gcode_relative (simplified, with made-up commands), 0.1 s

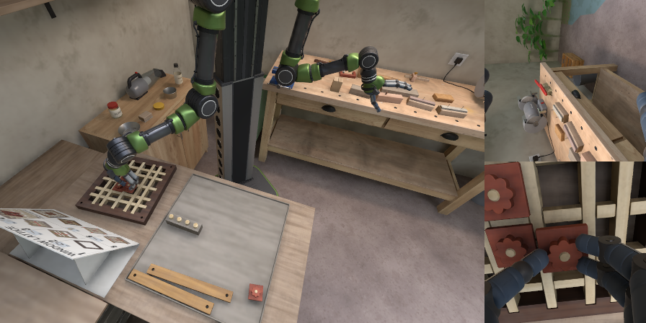R 117 -662 70, 3 3 -100, 68 74 5, 23, tips 0 -23 144, 12 17 145, -12 17 146. L 402 520 317, 66 62 -42, -30 -28 -91, 126, tips 0 75 145, 12 -74 147, -12 -74 147. Base. Camera 835 -545 882, -56 35 -75, 49 87 4

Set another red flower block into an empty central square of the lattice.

T1 G91 G1 X0.5 Y0.2 Z-1.8 A0.0 B0.0 C0.0 S8.8
